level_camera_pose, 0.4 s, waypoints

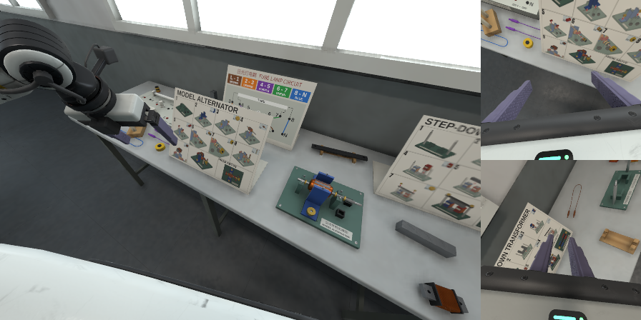R 694 187 51, 67 69 28, -14 48 -87, 32. L -258 302 345, 2 91 42, 100 0 -4, 128. Base. Head 12 48. Camera 551, 0 75 66, 100 0 0
R673547263567569528486548413032 L436575336502591542600500496128 B500500500 E500500

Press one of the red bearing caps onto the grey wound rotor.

L435575336502591542600500496128 B483498589
